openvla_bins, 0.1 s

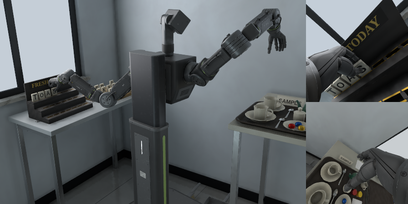R 609 -260 1634, 3 95 32, 70 -24 67, 81, tips 13 -10 103, 18 89 104, 3 90 105, -11 90 102, -24 88 86. L -648 -82 2123, -35 78 52, 74 57 -36, 6, tips 11 -30 104, 19 -48 105, 5 -48 105, -9 -36 47, -18 -35 43. Base. Camera 713, -3 -95 -32

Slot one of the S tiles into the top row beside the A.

128 128 128 128 128 128 255 128 128 128 128 128 128 128 128 128 128 128 128 128 128 128 128 128 128 128 128 128 0 128 128 128 128 128 128 128 128 128 128 128 128 128 128 128 128 128 128
